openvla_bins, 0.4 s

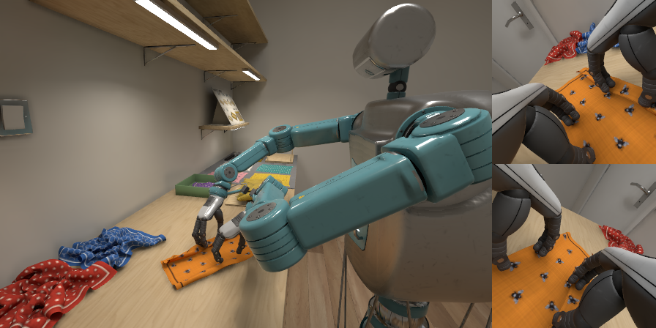R -109 242 781, 10 99 9, -65 13 -74, 48, tips 15 15 124, 21 78 125, 4 78 125. L -48 259 711, -12 93 35, 85 -8 51, 48, tips 15 -16 124, 21 -78 125, 4 -79 125. Base. Camera 1220, 1 -98 -22

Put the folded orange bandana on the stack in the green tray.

128 137 131 128 128 128 128 128 128 128 128 128 128 128 128 128 129 136 130 128 128 128 127 128 128 128 128 128 128 128 128 128 128 128 128
